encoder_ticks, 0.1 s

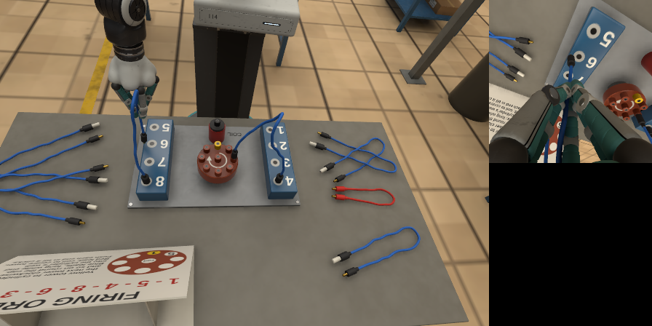R joints 26 22 118 2 32 -94, 509 -208 1004, 14 -4 -99, 39 92 2, 1, tips 0 -6 148, 9 -2 151, 3 6 150, -6 11 149, -10 -6 152. Torso joints 755. Base. Camera 988 10 1537, -54 9 -84, -2 99 12
2339,2293,3391,2075,2415,973,1,0,-6,148,9,-2,151,3,6,150,-6,11,149,-10,-6,152,755,0,0,2048

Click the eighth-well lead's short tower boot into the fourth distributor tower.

2354,2301,3379,2142,2452,909,2,0,6,141,-13,4,140,-8,-11,140,4,-5,138,12,4,140,755,0,0,2048
